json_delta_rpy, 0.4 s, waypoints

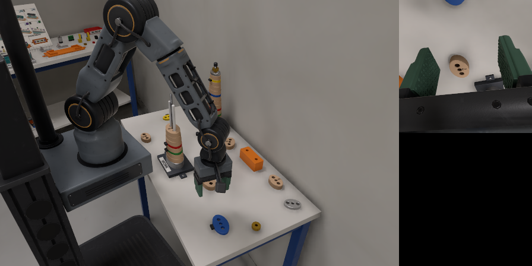R 258 -316 114, 0 1 -100, -95 32 0, 71. Base. Camera -155 -781 723, 51 65 -56, 79 -62 0

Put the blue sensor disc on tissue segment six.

{"arm": {"position": {"x": -20.0, "y": -68.0, "z": -76.1}, "rotation": {"roll": -0.6, "pitch": 0.3, "yaw": -0.6}}}
